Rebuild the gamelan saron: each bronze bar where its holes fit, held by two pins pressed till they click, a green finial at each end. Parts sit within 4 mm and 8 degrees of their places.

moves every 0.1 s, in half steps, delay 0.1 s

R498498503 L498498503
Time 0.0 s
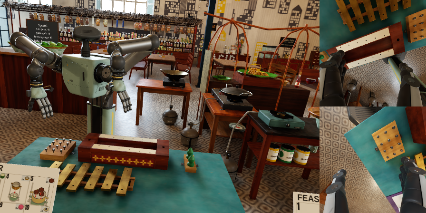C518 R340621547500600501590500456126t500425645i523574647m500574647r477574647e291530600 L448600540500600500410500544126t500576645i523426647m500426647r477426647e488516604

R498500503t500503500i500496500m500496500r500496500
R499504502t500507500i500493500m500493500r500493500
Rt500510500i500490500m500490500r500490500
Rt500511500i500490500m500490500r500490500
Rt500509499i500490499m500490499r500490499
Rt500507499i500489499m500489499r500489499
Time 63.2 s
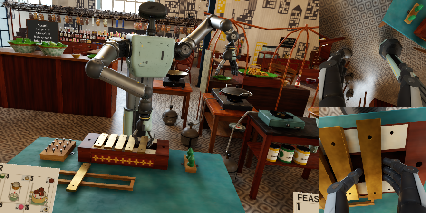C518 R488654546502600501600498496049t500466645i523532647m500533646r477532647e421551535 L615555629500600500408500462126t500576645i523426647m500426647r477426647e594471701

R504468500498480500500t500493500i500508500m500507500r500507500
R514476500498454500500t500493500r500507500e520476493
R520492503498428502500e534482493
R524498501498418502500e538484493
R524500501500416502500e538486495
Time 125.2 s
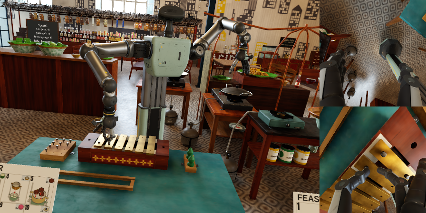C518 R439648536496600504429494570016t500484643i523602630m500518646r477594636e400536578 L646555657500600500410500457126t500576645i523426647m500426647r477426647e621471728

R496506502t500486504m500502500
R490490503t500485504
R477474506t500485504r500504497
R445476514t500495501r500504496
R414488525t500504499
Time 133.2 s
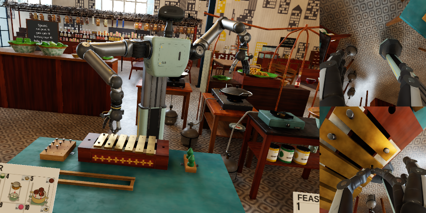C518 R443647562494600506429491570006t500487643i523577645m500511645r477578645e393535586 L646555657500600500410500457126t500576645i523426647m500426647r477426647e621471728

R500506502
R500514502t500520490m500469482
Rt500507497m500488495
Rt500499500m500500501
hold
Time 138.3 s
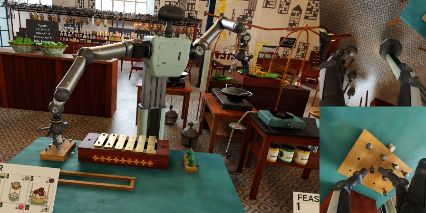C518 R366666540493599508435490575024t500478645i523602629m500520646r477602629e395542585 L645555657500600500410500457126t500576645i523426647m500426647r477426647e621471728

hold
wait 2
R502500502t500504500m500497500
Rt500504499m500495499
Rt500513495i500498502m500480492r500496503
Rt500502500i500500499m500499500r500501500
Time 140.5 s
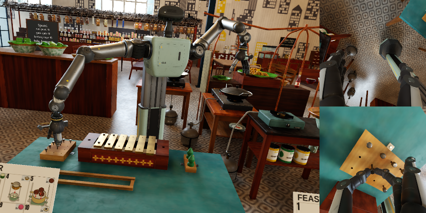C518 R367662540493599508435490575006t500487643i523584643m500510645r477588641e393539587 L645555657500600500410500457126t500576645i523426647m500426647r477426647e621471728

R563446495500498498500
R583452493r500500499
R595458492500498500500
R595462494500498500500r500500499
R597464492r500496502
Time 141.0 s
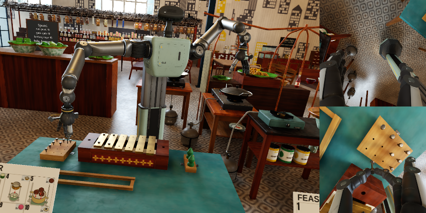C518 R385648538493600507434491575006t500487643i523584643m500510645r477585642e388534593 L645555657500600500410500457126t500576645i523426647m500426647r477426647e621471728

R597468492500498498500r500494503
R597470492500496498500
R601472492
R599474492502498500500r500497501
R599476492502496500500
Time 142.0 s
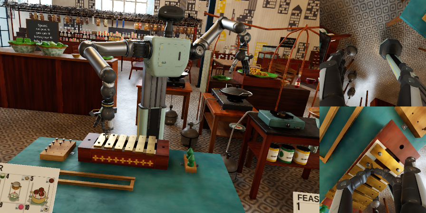C518 R439635533494600507430491571006t500487643i523584643m500510645r477577645e400533577 L646555657500600500410500457126t500576645i523426647m500426647r477426647e621471728

R575522494500498498500
R546528498
R518526499
R504516502
hold
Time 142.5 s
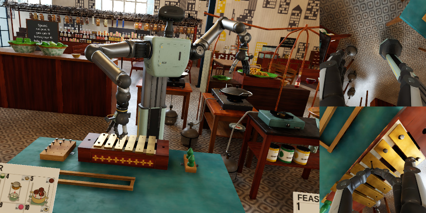C518 R456640531494600507429491570006t500487643i523584643m500510645r477577645e411536569 L646555657500600500410500457126t500576645i523426647m500426647r477426647e621471728

R498498502
hold
hold
hold
R500502500
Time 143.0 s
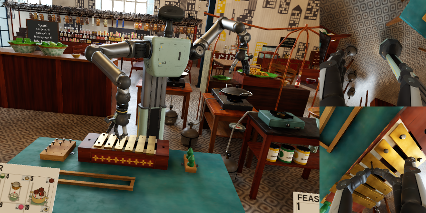C518 R456641531494600507429491570006t500487643i523584643m500510645r477577645e411536568 L646555657500600500410500457126t500576645i523426647m500426647r477426647e621471728

R500506500
R500510502
R498512502
R498510502
R500508504
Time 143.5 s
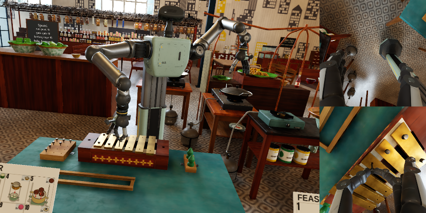C518 R456643531494600507429491570006t500487643i523584643m500510645r477577645e412537568 L646555657500600500410500457126t500576645i523426647m500426647r477426647e621471728

hold
R500500502
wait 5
R498498502
hold
hold
hold
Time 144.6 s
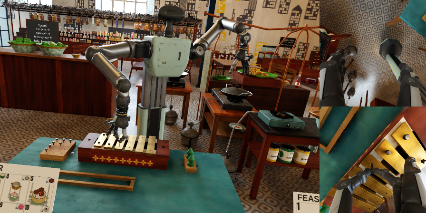C518 R456645531494600507429491570006t500487643i523584643m500510645r477577645e412537568 L646555657500600500410500457126t500576645i523426647m500426647r477426647e621471728

R500504502
R500510504
R498512504
R498512502
hold
hold
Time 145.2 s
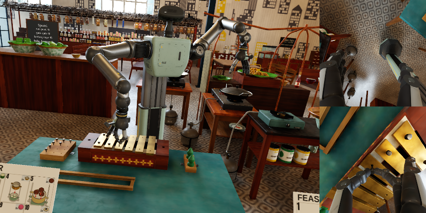C518 R456647531495600506429492570006t500487643i523584643m500510645r477577645e412538568 L646555657500600500410500457126t500576645i523426647m500426647r477426647e621471728

hold
hold
R500508504
R500514504t500520490i500504498m500470483
R498512502t500507497i500501499m500489496
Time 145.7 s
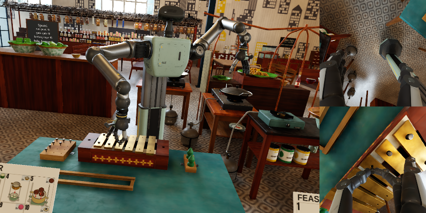C518 R456648531494600507429491570006t500487643i523584643m500510645r477577645e412539568 L646555657500600500410500457126t500576645i523426647m500426647r477426647e621471728

Rt500499500i500499500m500500501
Ri500499501m500500499
Rt500499500i500497502m500500499
Rt500499500m500500499
R500494502t500497500i500503499m500502500r500505498
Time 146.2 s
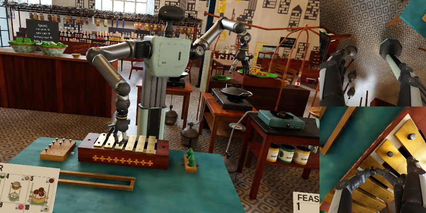C518 R456650531494600507429491570010t500485643i523584643m500513645r477577645e413539567 L646555657500600500410500457126t500576645i523426647m500426647r477426647e621471728

R500476504i500505497e496484502
R498458506r500504498
R489460513498500500500i500503498r500503498
R480476522498500500500t500499501i500507495m500502501r500511493
R482496519498500498500t500499501i500509493r500513492
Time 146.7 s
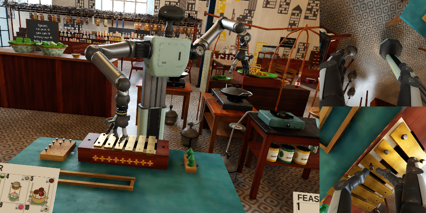C518 R455643533494600506429492570014t500483643i523587641m500515645r477582643e410536569 L646555657500600500410500457126t500576645i523426647m500426647r477426647e621471728

R491514507t500498501i500508495m500503501r500512492
R496524502i500512491r500509494
R500526500t500499501r500507495
R500528504t500497502
R498530504i500504496r500505496
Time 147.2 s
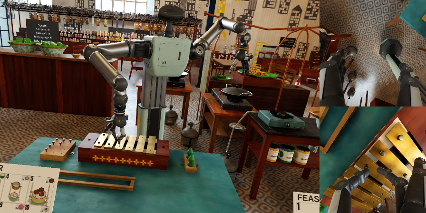C518 R453645534496600505429494570016t500484643i523598633m500517646r477597633e408537571 L646555657500600500410500457126t500576645i523426647m500426647r477426647e621471728

R496522504t500494503i500502498
hold
Rt500493503
R498510504t500492503
R496506504t500489503m500502500
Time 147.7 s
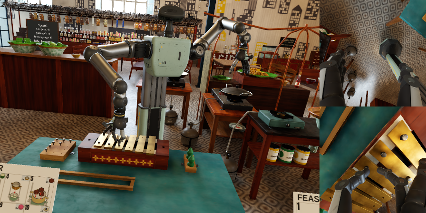C518 R453648534496600504429494570016t500484643i523602630m500518646r477602630e408538571 L646555657500600500410500457126t500576645i523426647m500426647r477426647e621471728

R490490503t500488504
R476474502t500488503
R444474499t500495501
R412486501500500502500t500502499
R396496499t500505498i500501499
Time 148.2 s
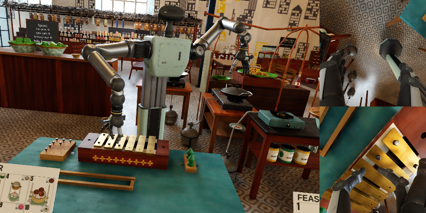C518 R447645534495600505429493570029t500473647i523602630m500519646r477602629e404536574 L646555657500600500410500457126t500576645i523426647m500426647r477426647e621471728

R396502498
R396506497502500500500t500503499
R396508497502500502500
R396510497
R396510497
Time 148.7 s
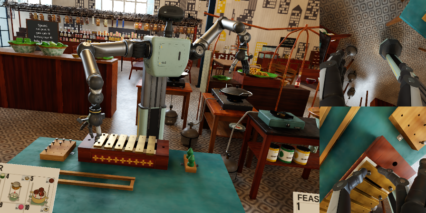C518 R418646533495600506429492570024t500477645i523603629m500519646r477602629e395535584 L645555657500600500410500457126t500576645i523426647m500426647r477426647e621471728

R396510499
R398512500500500502500
R398516498
R400518496
R400518498
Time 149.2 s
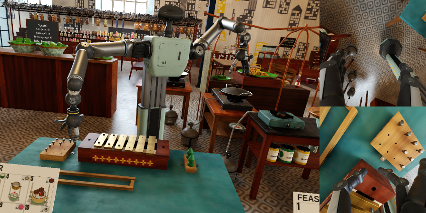C518 R390650531494600506429491570024t500478645i523603629m500519646r477602629e392536588 L645554657500600500410500457126t500576645i523426647m500426647r477426647e621471728

R400520498500500502500e522512476
R402524498e531526464
R406528496
R428536502500500502500
R452538500
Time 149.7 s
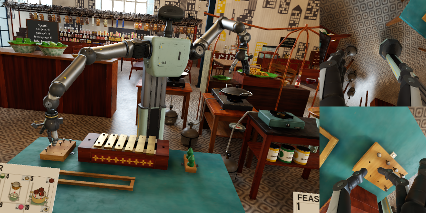C518 R362657530494600507429491570024t500478645i523603629m500519646r477602629e399543580 L645555657500600500410500457126t500576645i523426647m500426647r477426647e621471728

R476538500
R494532502
R500518502
hold
hold
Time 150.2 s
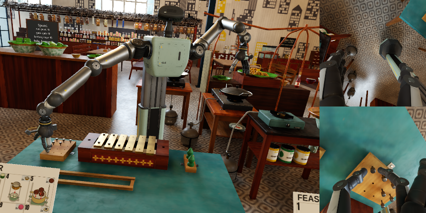C518 R355666530493600507429490570024t500478645i523603629m500519646r477602629e408557577 L645555657500600500410500457126t500576645i523426647m500426647r477426647e621471728

R502498502500498500500
hold
R502498502500500500500
Rt500501500m500499500
Rt500505500m500497500
R500496502t500507498i500498502m500490497r500499501
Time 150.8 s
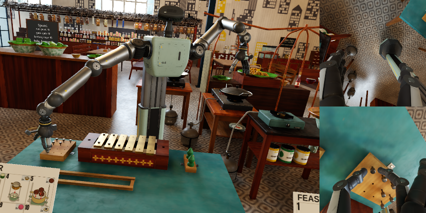C518 R355666530493600507429490569024t500478645i523603629m500519646r477602629e408557576 L645555657500600500410500457126t500576645i523426647m500426647r477426647e621471728

Rt500501500i500500501m500500501r500501500
Rt500501500m500500501
Rt500509497i500497502m500488496r500497502
Rt500500501i500500499m500500501r500499500
Rt500502501i500502498m500498501
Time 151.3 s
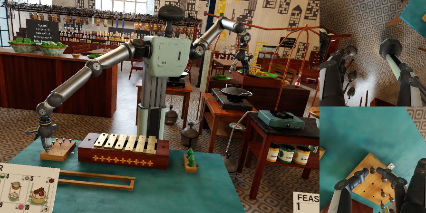C518 R355666530493600507429490569014t500483644i523601631m500514646r477601631e408557576 L645555657500600500410500457126t500576645i523426647m500426647r477426647e621471728

Rt500504499i500504497m500494498r500504497
Rt500517493i500501499m500474487r500502499
Rt500527485i500497503m500461474r500498502
Rt500528484i500494505m500461473r500493505
Rt500528484i500494505r500492506
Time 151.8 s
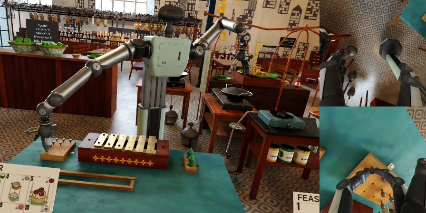C518 R355666530493600507429490569006t500486644i523599632m500510645r477599632e408557576 L645555657500600500410500457126t500576645i523426647m500426647r477426647e621471728

Ri500494505r500494505
Rt500527485i500494504r500493504
Ri500495503
Ri500497502r500498501
Ri500495503r500503498
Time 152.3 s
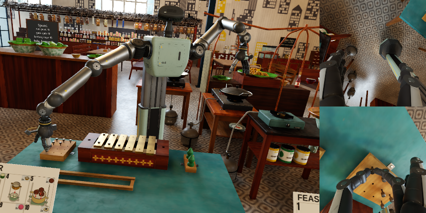C518 R355666530493600507429490569006t500487643i523590639m500510645r477586642e408557576 L645555657500600500410500457126t500576645i523426647m500426647r477426647e621471728

Ri500494503
R502496504i500496502
Ri500496502
R502496502i500496502r500503498
hold
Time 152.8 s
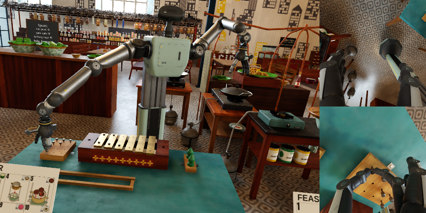C518 R355666530493600507429490570006t500487643i523584642m500510645r477586642e408557577 L645555657500600500410500457126t500576645i523426647m500426647r477426647e621471728

hold
R502476502i500497501
R504454504
R519444512
R545446518
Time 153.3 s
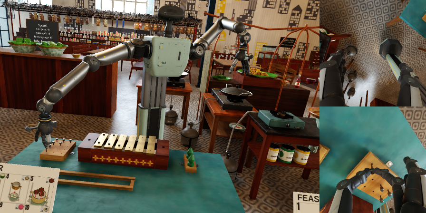C518 R356660530493600507429490570006t500487643i523578645m500510645r477586642e404551577 L645555657500600500410500457126t500576645i523426647m500426647r477426647e621471728

R570452526
R586458531
R596464532
R598470532
R598472532
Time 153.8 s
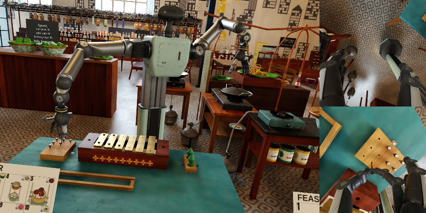C518 R378648537493600506429490569006t500487643i523578645m500510645r477586642e389535591 L645555657500600500410500457126t500576645i523426647m500426647r477426647e621471728

R598474532500502498500
R600476532
R598478534500500498500
R600478534
R600480534
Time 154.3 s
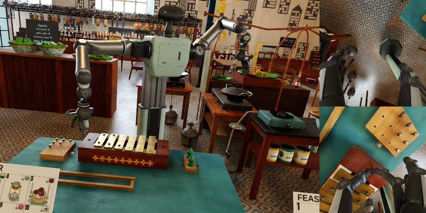C518 R404642546493600506429491570006t500487643i523578645m500510645r477586642e385532599 L645555657500600500410500457126t500576645i523426647m500426647r477426647e621471728

R600482534
R600482532
R600484532500500498500
R600488534
R600490534
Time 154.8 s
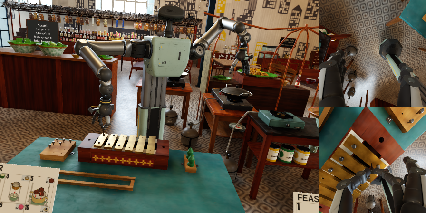C518 R432637555493600506429491570006t500487643i523578645m500510645r477586642e387532594 L646555657500600500410500457126t500576645i523426647m500426647r477426647e621471728

R598492532500500498500e534504447
R594502532e541502443
R582510527
R553520518
R523524510
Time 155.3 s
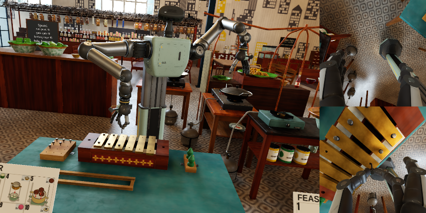C518 R456638563494600506429492570006t500487643i523578645m500510645r477586642e398534581 L646555657500600500410500457126t500576645i523426647m500426647r477426647e621471728

R504516504
hold
R498498502
hold
hold
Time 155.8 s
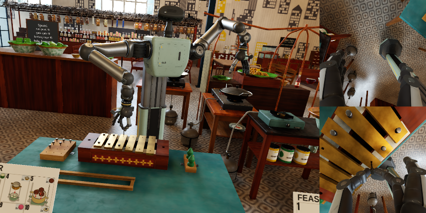C518 R457641563494600506429492570006t500487643i523578645m500510645r477586642e400536578 L645555657500600500410500457126t500576645i523426647m500426647r477426647e621471728

R498502500
R496506500
R496510500
R498512502
R500510504
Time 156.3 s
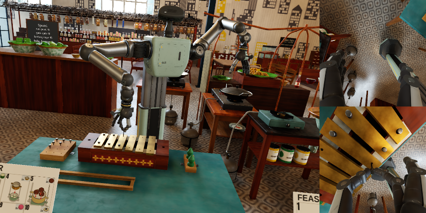C518 R457643563494600506429492570006t500487643i523578645m500510645r477586642e400536578 L646555657500600500410500457126t500576645i523426647m500426647r477426647e621471728

R500508504
R500504502
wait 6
R498500502
hold
hold
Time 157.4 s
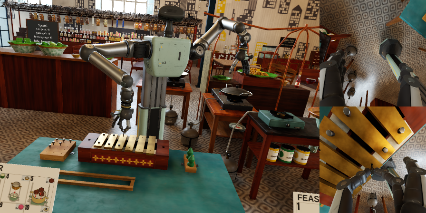C518 R457645563494600506429492570006t500487643i523578645m500510645r477587642e401537578 L646555657500600500410500457126t500576645i523426647m500426647r477426647e621471728

hold
R500504502
R500510502
R498512502
R498512502
hold
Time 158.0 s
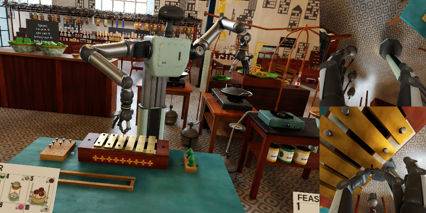C518 R457646563494600506429492570006t500487643i523578645m500510645r477587642e401537577 L646555657500600500410500457126t500576645i523426647m500426647r477426647e621471728

hold
hold
R500508502
R500514502t500521489m500469482r500502499
R498512502t500507497m500489495r500501500
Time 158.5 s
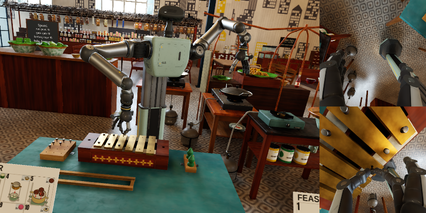C518 R457648563494600506429492570006t500487643i523578645m500510645r477587642e401538577 L646555657500600500410500457126t500576645i523426647m500426647r477426647e621471728

Rt500499500m500499500
Rm500499500
Rt500499500m500499500
Rt500499500m500500499
Rt500497500i500502499m500502499
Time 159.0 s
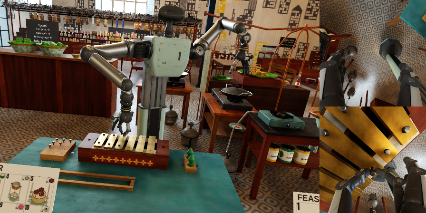C518 R457649563494600506429492570010t500485643i523578645m500512646r477586642e402538577 L646555657500600500410500457126t500576645i523426647m500426647r477426647e621471728

Rr500502499
R500494502m500502500
R500476502i500505498m500502500r500504497
R498460504t500499501i500512493m500503501r500507495
R489464513t500499501i500514492m500503501r500508494
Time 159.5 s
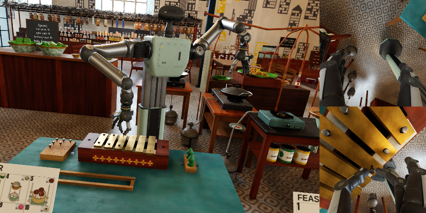C518 R457646563494600506429492570015t500482644i523582643m500515645r477588641e401538577 L646555657500600500410500457126t500576645i523426647m500426647r477426647e621471728

R480478524498500498500t500499501i500513491r500510493
R484498519t500499501i500511492m500502501r500509493
R493516507i500509493r500508494
R500524502
R502526500
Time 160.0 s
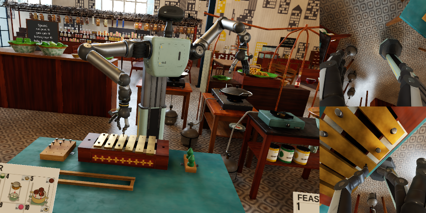C518 R454644566496600505429494570018t500482644i523600631m500518646r477601631e397536582 L645554657500600500410500457126t500576645i523426647m500426647r477426647e621471728

R498532502t500497501r500502498
R496530504i500501499
R496522504t500495502
R496514506t500493503
R494514505502500502500t500492504
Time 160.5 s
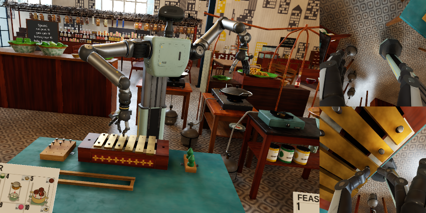C518 R455648565496600504429494570015t500485642i523602629m500518647r477600631e398538581 L646555657500600500410500457126t500576645i523426647m500426647r477426647e621471728

Rt500491504
R494510505t500488505m500502500
R488492505t500487505r500503497
R474472504t500486505
R442470497t500492502
R410480497502500502500t500502499
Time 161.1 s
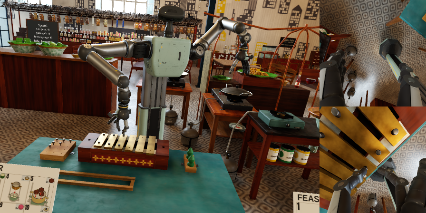C518 R452646566495600505429493570027t500475647i523602629m500519647r477600631e396536583 L646555657500600500410500457126t500576645i523426647m500426647r477426647e621471728

R392494497t500505498
R392504497t500506498
R392512495
R392516493500500502500
R392520493e482496543 Le500498498
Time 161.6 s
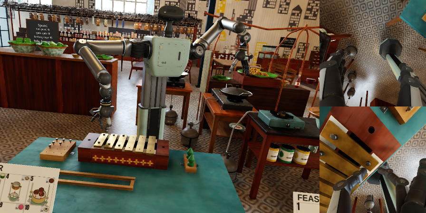C518 R425645564495600506429492570025t500477645i523602629m500520647r477600631e384532601 L645554657500600500410500457126t500576645i523426647m500426647r477426647e621471728

R396520495e487500535
R394524495500500502500e492500523
R396528497502500502500
R400532496
R404538496
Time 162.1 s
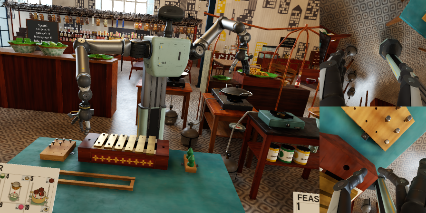C518 R395651562494600507429491570024t500478645i523603629m500520647r477600631e381531608 L645555657500600500410500457126t500576645i523426647m500426647r477426647e621471728

R424544496
R450544498
R476542500
R494534502
R500518504
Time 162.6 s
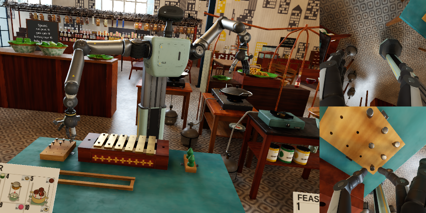C518 R378664560494600507429490570024t500478645i523603629m500520647r477600631e384533602 L645555657500600500410500457126t500576645i523426647m500426647r477426647e621471728

R502504504
hold
R500498502
Rt500502500m500498500r500502498
R502498502
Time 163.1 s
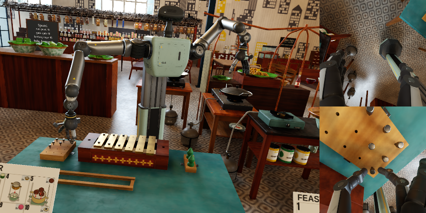C518 R378666561493600507429490570024t500478645i523603629m500520647r477600631e384534600 L645555657500600500410500457126t500576645i523426647m500426647r477426647e621471728

R502496504t500507498i500498502m500490497r500501499
Rt500502500i500501500m500499500r500503497
Rt500504500m500497500r500503497
Rt500504500m500498501
hold
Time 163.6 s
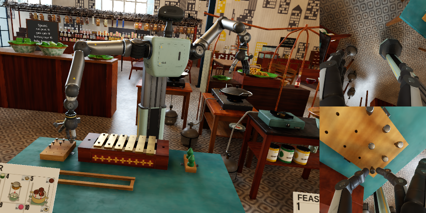C518 R378666561493600507429490570015t500483645i523603629m500515646r477599632e384534601 L645555657500600500410500457126t500576645i523426647m500426647r477426647e621471728

Rt500505500m500496500
Rt500501500m500499500
Rt500511495i500499501m500482491r500502498
Rt500522488i500496503m500466479r500499501
Rt500528483i500493506m500459471r500496503
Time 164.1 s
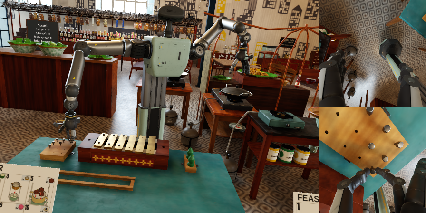C518 R378666561493600507429490570008t500486644i523601630m500511646r477599633e384534601 L645555657500600500410500457126t500576645i523426647m500426647r477426647e621471728

Ri500493506m500461473r500494505
Ri500494505m500461473r500494505
Rt500526485i500493505r500493505
Rr500496503
hold
